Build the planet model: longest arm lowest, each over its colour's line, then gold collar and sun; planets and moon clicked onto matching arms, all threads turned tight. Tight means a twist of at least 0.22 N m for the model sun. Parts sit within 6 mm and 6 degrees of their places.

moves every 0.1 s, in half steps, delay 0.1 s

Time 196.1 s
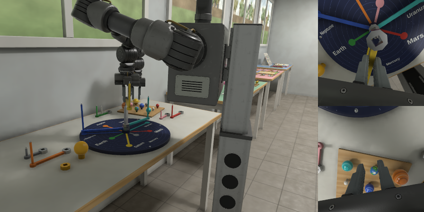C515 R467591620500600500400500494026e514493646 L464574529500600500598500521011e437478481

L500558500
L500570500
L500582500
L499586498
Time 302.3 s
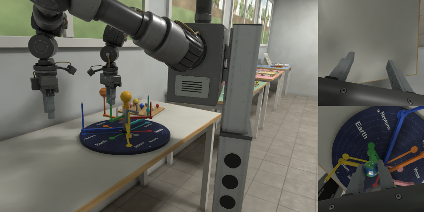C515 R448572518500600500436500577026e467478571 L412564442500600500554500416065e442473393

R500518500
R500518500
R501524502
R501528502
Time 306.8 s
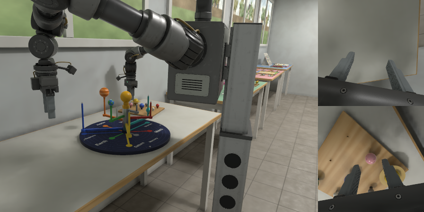C515 R454601661500600499447500585044e507505644 L412564442500600500554500416065e441472393

hold
hold
R500516497
R502534496
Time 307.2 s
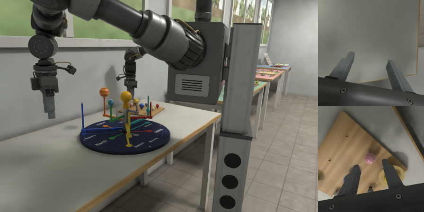C515 R454601661500600500447500585044e507505643 L412564442500600500554500416065e441472393

R502548496
R502552499
R502544499
R502532499
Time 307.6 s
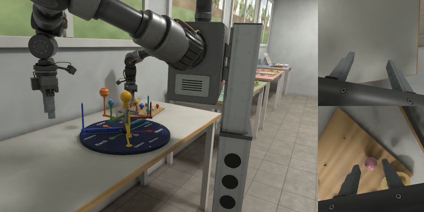C515 R454609660500600500447500585044e506510643 L412564442500600500554500416065e441472393

R500514500
hold
hold
R500500500500500500470
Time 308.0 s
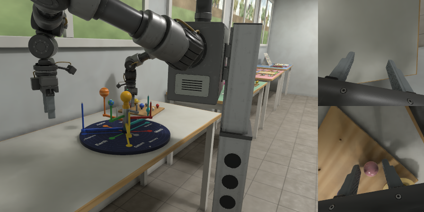C515 R454613660500600500447500585044e505513642 L412564442500600500554500416065e441472393

R500500500
hold
hold
hold
hold
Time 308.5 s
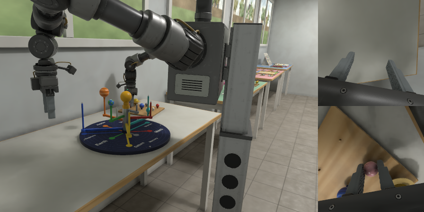C515 R454613660500600500447500585025e505513642 L412564442500600500554500416065e441472393

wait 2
R500476497
R500452490
R502430464
R505426435500502500500
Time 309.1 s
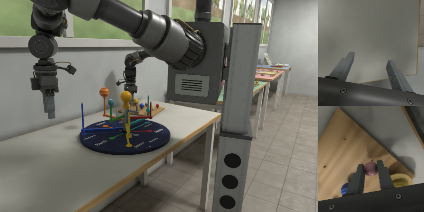C515 R454607659500600500447500585025e506510643 L412564442500600500554500416065e441472393

R503432404
R503442387
R502450376
R504452374499502498500
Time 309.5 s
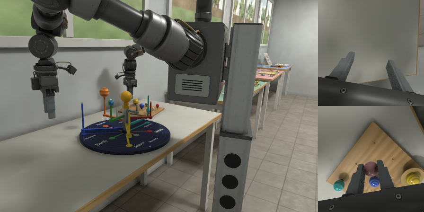C515 R455594640500600501448499585025e510502645 L412564442500600500554500416065e441472393

R504452374e473460480
R506450373e465448471
R504450374499502498500e458450466
R503450373e453450458
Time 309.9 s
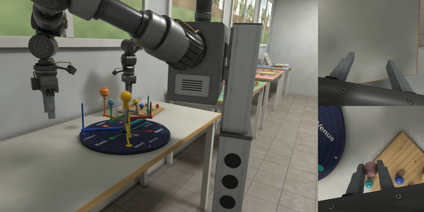C515 R456585615500600501448499586025e506494642 L412564442500600500554500416065e441472393

R502452376e448444448
R503452373e447446442 L500500500
R504450374499502498500e446456438
R505452379e448462437
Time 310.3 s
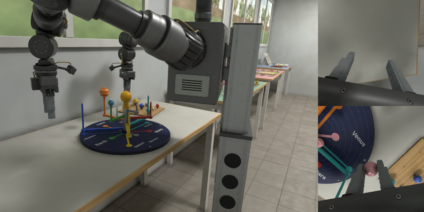C515 R456575590500600501449499586025e496484632 L412564442500600500554500416065e441472393

R504456389
R503462400e460458433
R502468420498502501500e472454436
R502474437e481462450
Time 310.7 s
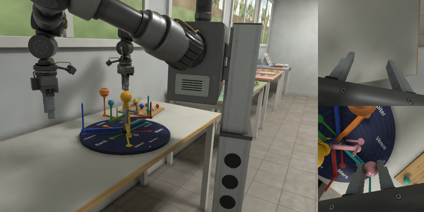C515 R457567569500600500450500586025e487476619 L412564442500600500554500416065e441472393

R503482456
R503490473
R500496490
hold
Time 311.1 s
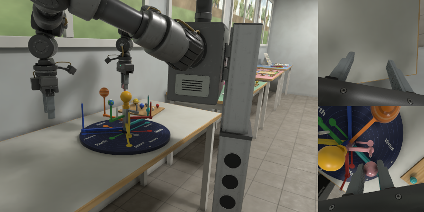C515 R457563561500600500450500587025e484471611 L412564442500600500554500416065e441472393

R500500500
hold
hold
R500516500
R499532498
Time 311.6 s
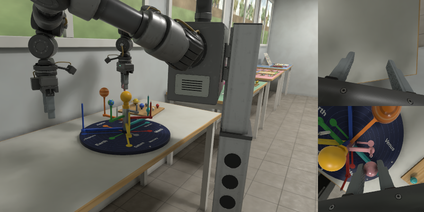C515 R457564561500600500450500587025e483471611 L412564442500600500554500416065e441472393

R499542498
R498536501
R501528502
R501518502
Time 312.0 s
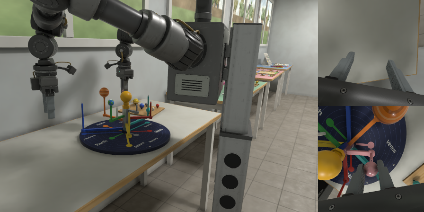C515 R457571561500600500450500587025e481476611 L412564442500600500554500416065e441472393

R502510499
hold
hold
hold
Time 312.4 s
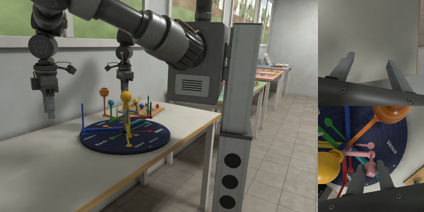C515 R457573561500600500450500587025e480478611 L412564442500600500554500416065e441472393

R500506500
R500512500
R500516500
R500518500
R500524500
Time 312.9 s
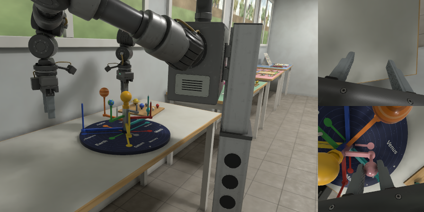C515 R457574561500600500451500587025e480478611 L412564442500600500554500416065e441472393

R500530500
hold
hold
hold
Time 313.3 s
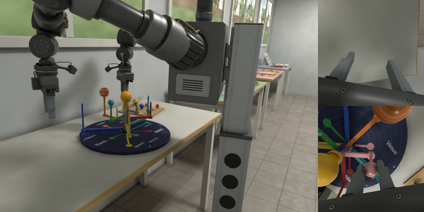C515 R457574561499600500451499587025e480479611 L413564442500600500554500416065e441472393

R502510499
R502498499500500497512
R502496499
hold
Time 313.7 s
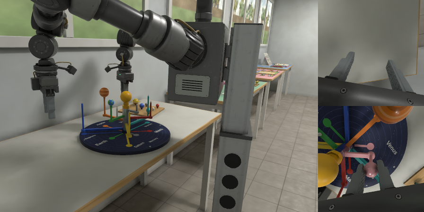C515 R457574561499600500451500587025e480479611 L412564442500600500554500416065e441472393

R502496499
R501494502
R501474504e511478505
R505456514e523462511
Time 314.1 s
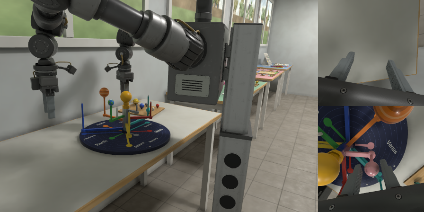C515 R457573560500600500451500587037e480478611 L412564442500600500554500416065e441472393

R517452537e540462535
R531470568500498500500e556478561
R544506596e565508584
R550536614e571530592
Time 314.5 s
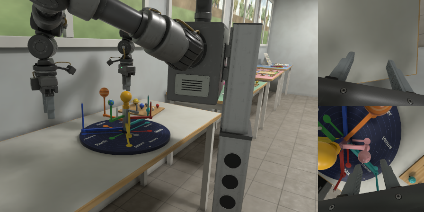C515 R461566570500600500450500587037e490473621 L412564442500600500554500416065e441472393

R552556618e574548594
R551560616500498500500e581548587
R552560615e587552581
R552558615500498500500e594550573
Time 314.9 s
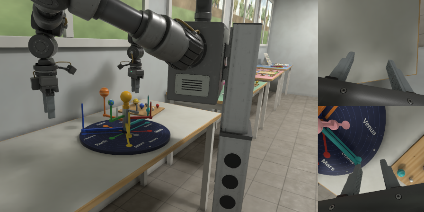C515 R470575590500600500449500586037e502480635 L412564442500600500554500416065e441472393

R553558619e598552565
R552560618500498500500e598548555
R551560621e601554549
R551558616e599562540
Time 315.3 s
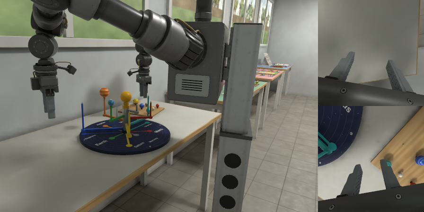C515 R480587613500600499448501586037e521490649 L412564442500600500554500416065e441472393

R552558615
R549554610503498500495e588554523
R538544588e561540513
R527530562
